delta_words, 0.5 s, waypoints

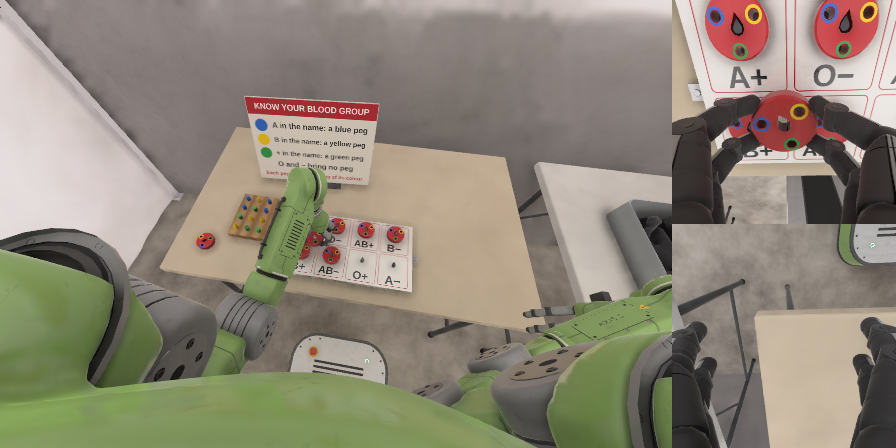R 558 656 86, 0 100 0, -99 0 16, 126, tips 18 -74 147, 18 74 147, -18 74 147, -18 -74 147. L -67 687 353, -1 100 0, 98 1 -21, 39, tips 19 27 145, 18 -27 146, -18 -28 146, -18 28 145. Base. Camera 765, 0 87 50, 100 0 0

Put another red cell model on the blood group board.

R right 0 tipaway 0 L right 127 near 48 cw 17 close 15t498474490i500538483m500539482r500461483 B500500500
